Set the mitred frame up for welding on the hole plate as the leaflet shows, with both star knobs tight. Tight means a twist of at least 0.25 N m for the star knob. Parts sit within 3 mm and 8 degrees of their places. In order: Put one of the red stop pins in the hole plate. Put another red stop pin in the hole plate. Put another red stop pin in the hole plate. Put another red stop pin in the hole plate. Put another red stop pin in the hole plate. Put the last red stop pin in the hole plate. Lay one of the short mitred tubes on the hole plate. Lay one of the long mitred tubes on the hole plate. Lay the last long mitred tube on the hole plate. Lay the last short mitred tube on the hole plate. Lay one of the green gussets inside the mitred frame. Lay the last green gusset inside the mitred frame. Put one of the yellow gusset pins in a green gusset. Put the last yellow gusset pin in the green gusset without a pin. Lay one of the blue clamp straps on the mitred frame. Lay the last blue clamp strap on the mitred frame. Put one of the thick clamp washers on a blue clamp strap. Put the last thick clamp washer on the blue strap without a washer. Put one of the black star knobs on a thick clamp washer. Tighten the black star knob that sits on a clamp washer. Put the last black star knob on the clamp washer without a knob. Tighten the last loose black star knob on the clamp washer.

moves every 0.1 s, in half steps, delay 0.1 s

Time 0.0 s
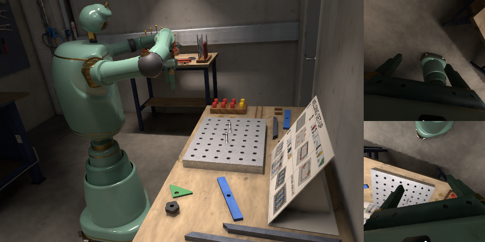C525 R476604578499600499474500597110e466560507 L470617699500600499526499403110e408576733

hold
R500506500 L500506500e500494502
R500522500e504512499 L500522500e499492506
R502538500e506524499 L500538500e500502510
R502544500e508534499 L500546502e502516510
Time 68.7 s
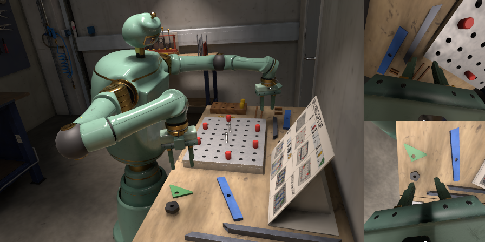C525 R488630442500600500600500508050e422583412 L595645572499600500400499500040e542593624

L575520490499546496500
L542524497501526496500
L516520499
L504512501
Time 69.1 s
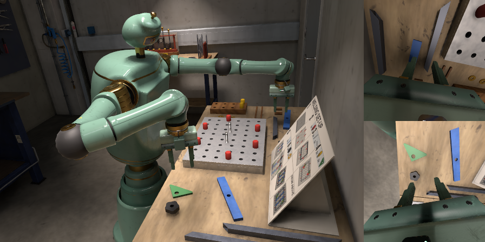C525 R488630442500600500600500508050e422583412 L608649571499600500404499529040e544594603

hold
hold
hold
hold
hold
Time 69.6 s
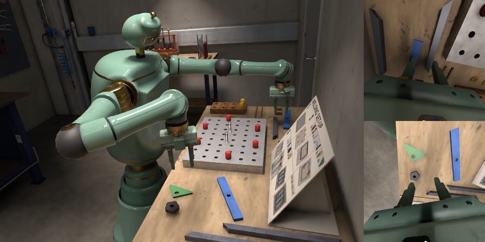C525 R488630442500600500600500508050e422583412 L609650571500600500404500529040e544595603

hold
L485494494
L468496491
L464534494
L471574495
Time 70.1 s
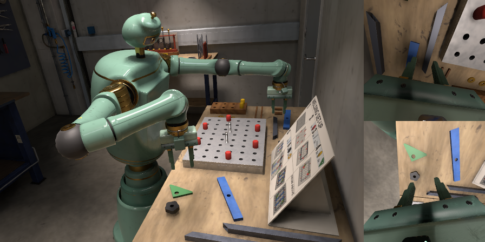C525 R488630442500600500600500508050e422583412 L605650569501600500404501529040e544596607

L483582495
L493566497
L496540501
L498522500
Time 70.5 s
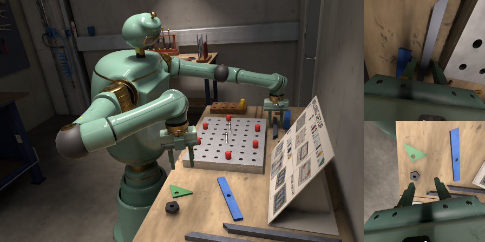C525 R488630442500600500600500508050e422583412 L602666569500600500404500529040e542604609

L500508500
hold
hold
L498498502500500500470
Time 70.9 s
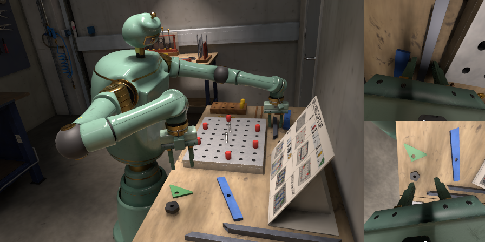C525 R488630442500600500600500508050e422583412 L602668569500600500404500529040e542605608

hold
hold
L500500500
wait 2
L500474500
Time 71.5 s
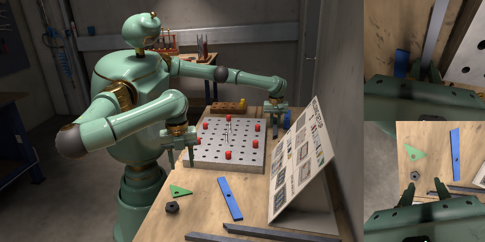C525 R488630442500600500600500508050e422583412 L602668569500600500404500529020e542605608

L498446500500502500500
L492410499498508500500
L480390501500518500500e508448533
L454406504500544502500e501458553
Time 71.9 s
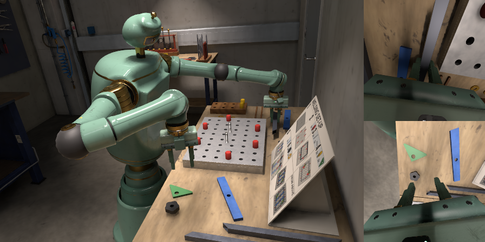C525 R488630442500600500600500508050e422583412 L601655569501600500406501533020e543598614

L426440504500570502500
L410472505498584502500
L404488506501592504500
L400496506501594504500
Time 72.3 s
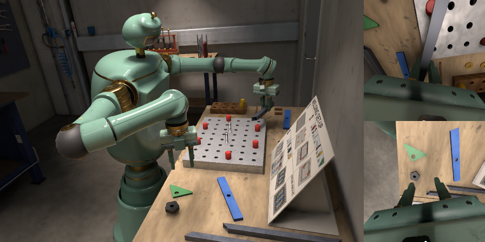C525 R488630442500600500600500508050e422583412 L588644569501600500428501570020e541597625

L399498505500596502500
L401498504500592502500
L408500505501588504500
L426510504501572504500
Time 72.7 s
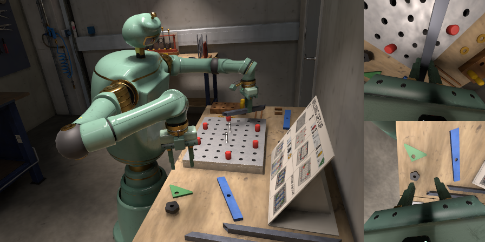C525 R488630442500600500600500508050e422583412 L567644571502600500490500600020e537600635

L448522503500550502500
L472524501498526502500
L490518500
L498508500
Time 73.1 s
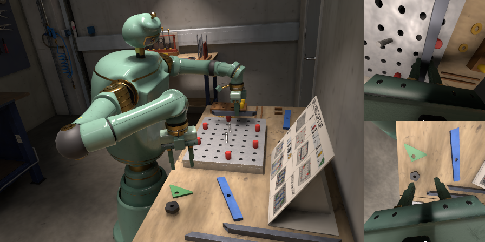C525 R488630442500600500600500508050e422583412 L555648571500600500529500596020e534604639

hold
L498498500
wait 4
L498498500
L498500502
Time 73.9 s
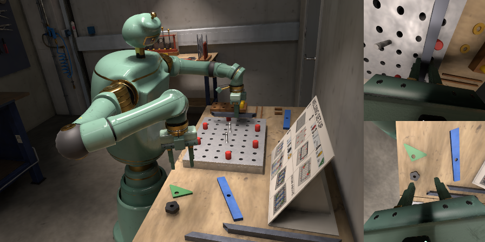C525 R488630442500600500600500508050e422583412 L555649571500600500529500596020e534605639

L496502503
L498506500
L498508500
L500508500
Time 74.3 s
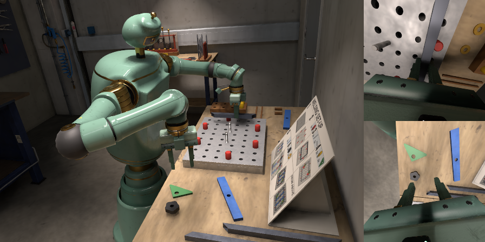C525 R488630442500600500600500508050e422583412 L555651571500600500529500596020e534606639

L500508500
L498508500
L498508500
L498508500
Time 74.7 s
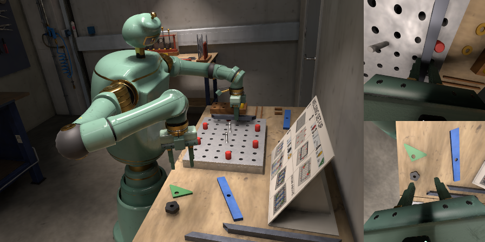C525 R488630442500600500600500508050e422583412 L555653571500600500529500596020e533608639

L498510500
L500510502
L500508502
L498508500
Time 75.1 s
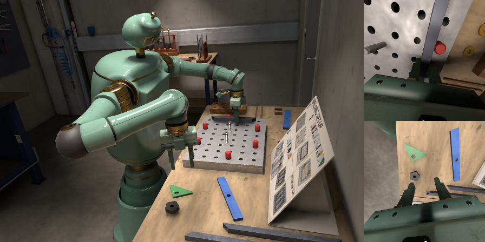C525 R488630442500600500600500508050e422583412 L555656571500600500529500596020e532609639

L498508500
L500508500
L500506502
hold
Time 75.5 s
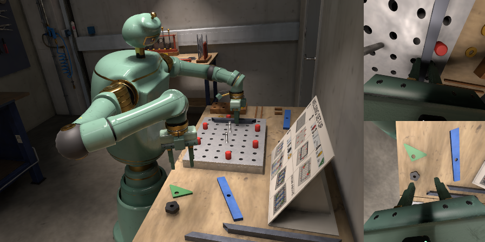C525 R488630442500600500600500508050e422583412 L555658571501600500529500596020e532610639

hold
L500498500500500500500
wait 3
L498500500500500500514
L498500500500500500510
hold
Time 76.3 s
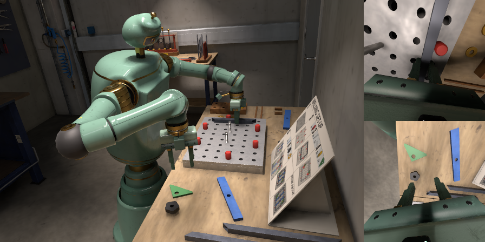C525 R488630442500600500600500508050e422583412 L555658571501600499529500596025e532611640

L500498500
R500500500500502500490
R501500496500516500500 L498480502
R504502489500534500500 L497456505502500502500
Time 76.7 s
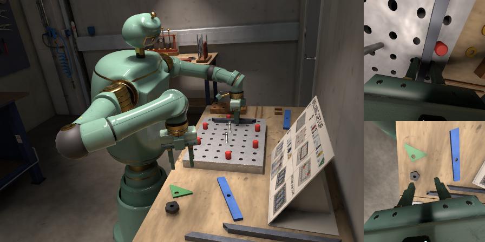C525 R488630442500600500600500507040e422583412 L555658571501600499529500596030e532611640

R507506481500560500500 L485438535
R508508474500582500500 L473434571500500500520
R508508472500594500500 L463436597
R510508472500596498500 L459442608500500502500
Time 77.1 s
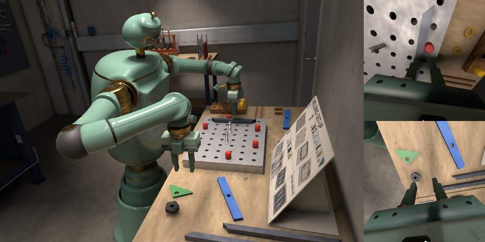C525 R490631438500600500594500466040e422583412 L552646579501600500529500596038e530602647

R511510470500596498500 L459446610
R511510470500596500500 L459448608
R511510470500596500500 L465456593
R511508470500598498500 L472466574
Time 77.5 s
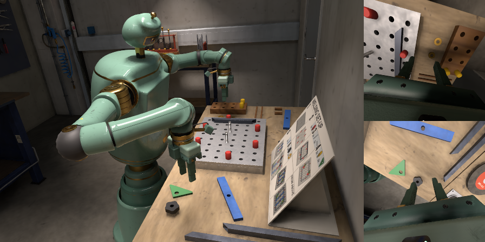C525 R492633431500600500548500412040e422584412 L544634602501600500529500596050e514592667

R511508470500598498500 L482478550
R511510470500598500500 L489486530
R511510470500596500500 L494494515
R511510470500598500500
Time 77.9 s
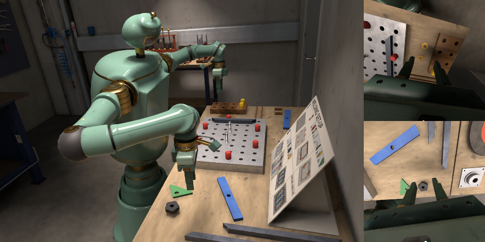C525 R494636425500600500477500403040e423584412 L539629613500600500529500596050e503586674

R511510470500598498500
R511510470500598498500 L500500500
R509508470500596500500e506496497
R511508470500598500500
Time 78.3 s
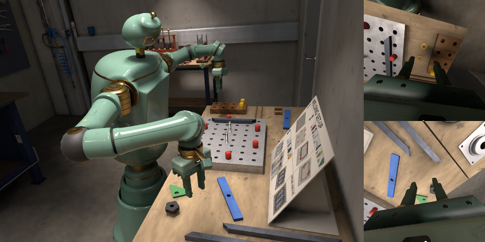C525 R497638418500600500413500451040e425585412 L539629614500600500529500596050e503586675

R511508470500598500500
R509512470500598500500
R511510470500598498500
R511510470500598498500
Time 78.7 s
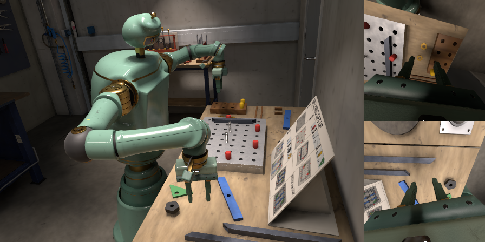C525 R500641411499600500402499521040e428585411 L539629614500600500529500596050e503586675

R511508470500596500500
R511510470500596500500
R512510472500596498500
R509510470500598498500
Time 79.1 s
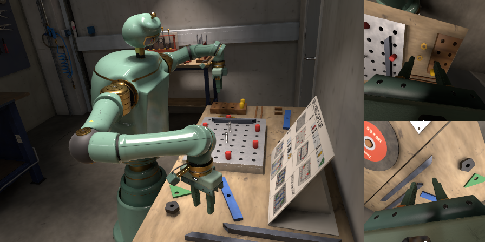C525 R503643404500600501441499581040e431587411 L539629614500600500529500596050e503586675

R509510470500598500500e514498500
R511512470500596500500
R510518476498580500500
R505528483498560500500
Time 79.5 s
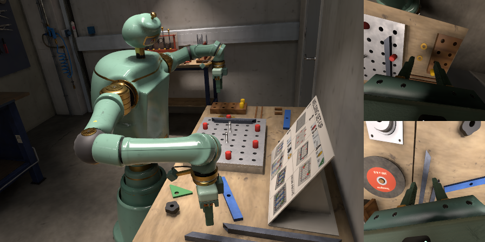C525 R505646398500600500509500600040e434588411 L539629614500600500529500596050e503586675

R502528489500536498500
R501522496
R500512500
hold
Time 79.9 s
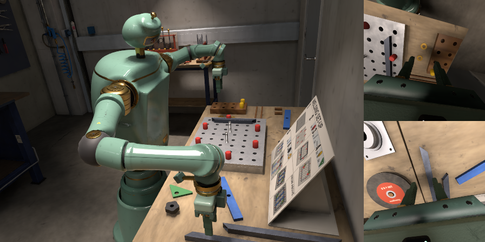C525 R506651396500600500531500595040e435589411 L539629614500600500529500596050e503586675

hold
hold
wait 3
R526502498
R556508495
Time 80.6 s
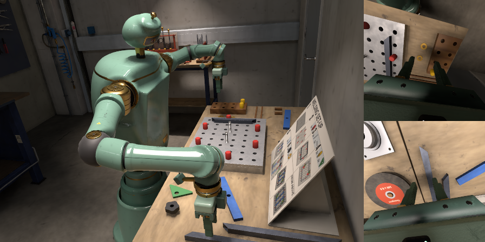C525 R506651396500600500530500595040e437589412 L539629614500600500529500596050e503586675

R582528493
R590550491500498500500
R564566493
R530568497
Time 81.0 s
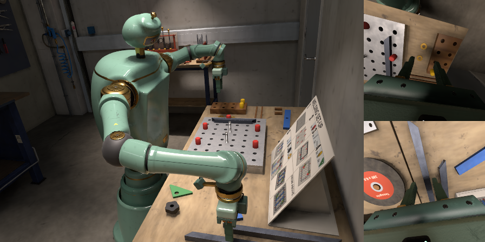C525 R521657395500600501530499596040e452593414 L539629614500600500529500596050e503586675

R508552499
R502530500498500498470
R500512500
hold
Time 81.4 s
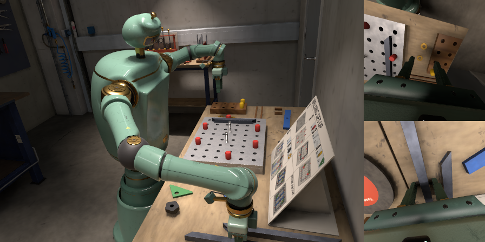C525 R525668394500600500529500596038e458598417 L539629614500600500529500596050e503586675

hold
hold
hold
R495476505
R487454516
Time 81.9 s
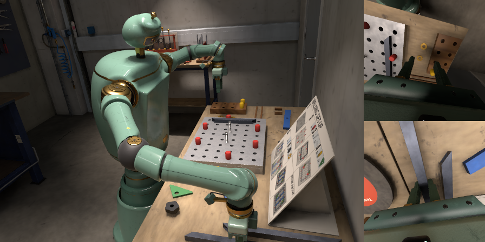C525 R525669394500600500529500596020e458599417 L539629614500600500529500596050e503586675

R465438544
R445438570
R442454568
R453470558
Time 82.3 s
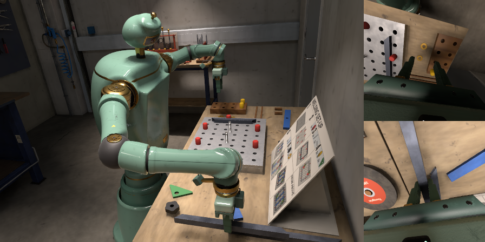C525 R517657405501600499529501596020e447594413 L539629614500600500529500596050e503586675

R460480551
R460480553e461512498
R458480554e460534503
R456480554e460542505
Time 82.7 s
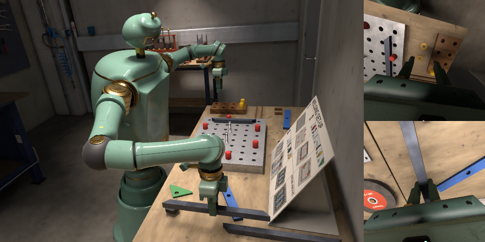C525 R508653416500600500529500596020e436593412 L539629614500600500529500596050e503586675

R456480552e469542507
R454478562500498502500e469544509
R443472586500494502500e472548513
R453472607500488502500e494546511
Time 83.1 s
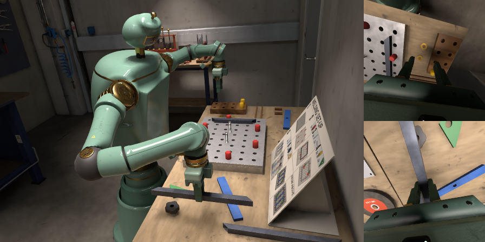C525 R497648431500600499528501596020e427604414 L539629614500600500529500596050e503586675

R485476620502476502500e540544512
R526484619502464502500
R559490612502454500500
R580494604502450500500e634512526
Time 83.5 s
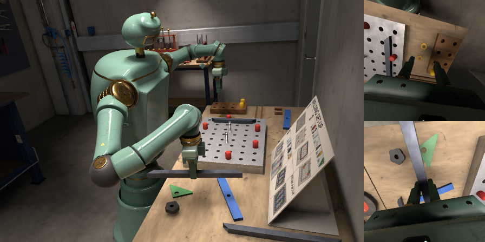C525 R498645453499600500508500600020e436611416 L539629614500600500529500596050e503586675

R585494599500450500500e633492533
R588494601500448498500e629484544
R588494601502448498500e618480551
R587496599502450498500e612480563
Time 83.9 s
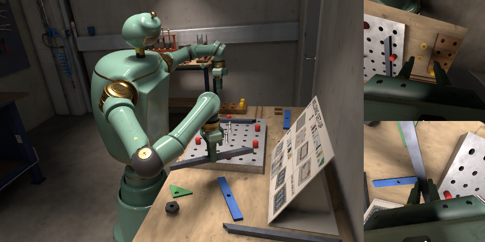C525 R516645474499600499470500595020e464611423 L539629614500600500529500596050e503586675

R587496597502450498500e603478570
R585494599502448498500e596470577
R585494599502448498500e589470587
R587494599500450498500e580470594
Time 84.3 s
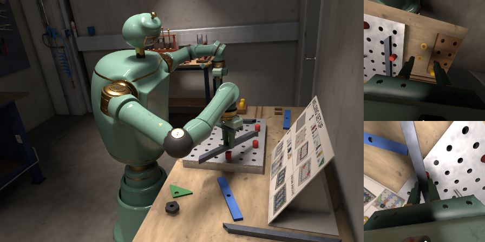C525 R536645498499600500433499575020e492604443 L539629614500600500529500596050e503586675

R588496601500450498500e574462601
R587496599502450498500e562460607
R587496597502450498500
R575502587502456498500
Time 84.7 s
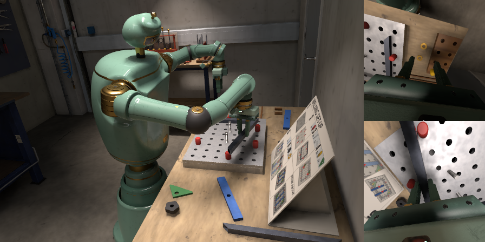C525 R553646516498600500413499549020e503598460 L540629614500600500529500596050e503586675

R558512567502466498500
R537518540501478496500
R515518518
R503512506500498498500
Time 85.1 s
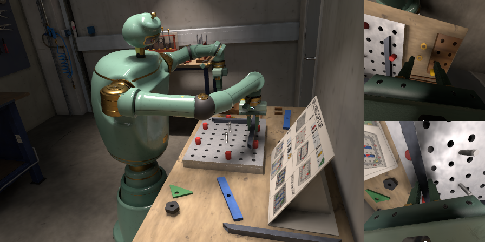C525 R564649528499600500404500529020e509595480 L540629614500600500529500596050e503586675

R500504500
hold
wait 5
R496498501
R492498501
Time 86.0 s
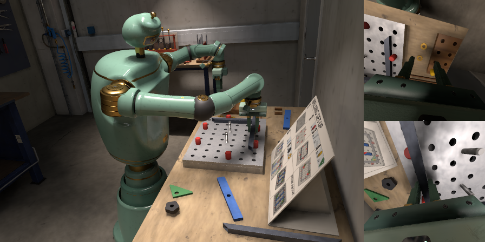C525 R564650529500600500404500529020e509597481 L539629614500600500529500596050e503586675

R488498502
R488500502
R492506501
R498508500
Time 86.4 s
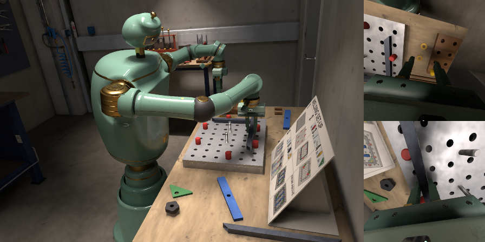C525 R562651529500600500404500529020e509597480 L539629614500600500529500596050e503586675

R500508500
R498506500
R498506500
R500508500
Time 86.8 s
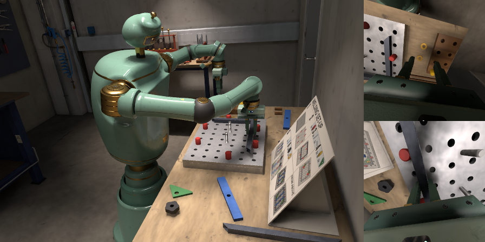C525 R562654529500600500404500529020e508599480 L539629614500600500529500596050e503586675

R500508500
R498506500
R500506502
R500508502
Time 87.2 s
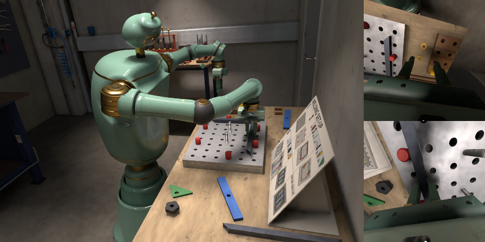C525 R562656529500600500404500529020e508600480 L539629614500600500529500596050e503586675

R500508502
R500508502
R500506502
hold
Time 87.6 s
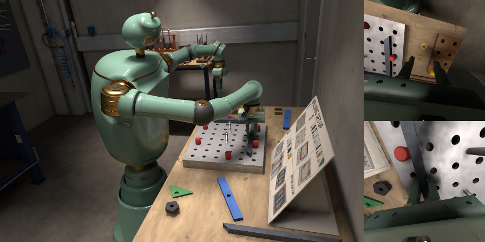C525 R562658530500600500404500529020e508601481 L539629614500600500529500596050e503586675

hold
R500498500500500500500
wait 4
R500496500
hold
hold
hold
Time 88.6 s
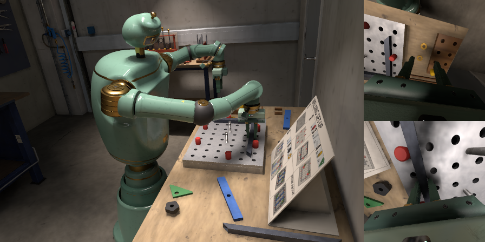C525 R562658530500600501404499529020e508601481 L539629614500600500529500596050e503586675

R500498500500500500515
R500498500500500500510
hold
R498500500
R498492500
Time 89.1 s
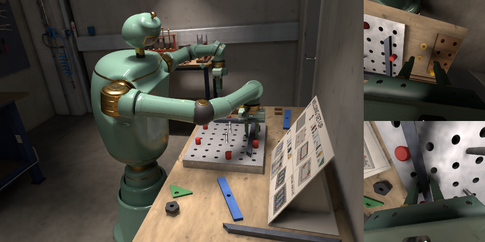C525 R563658530500600501404499529030e508601482 L539629614500600500529500596050e503586675

R498470498498500500500
R495452481498506500500
R484448442500522500500
R474458403500534500510
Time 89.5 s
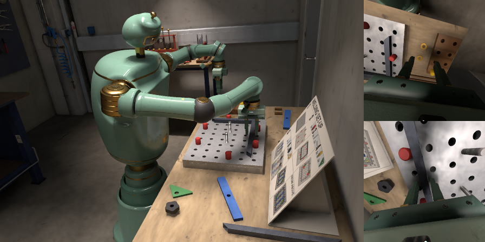C525 R562652528500600499405500530030e508598480 L539629614500600500529500596050e503586675

R470476381500540500500
R467492372500544500500
R467498372500546502500
R467500372500546502500
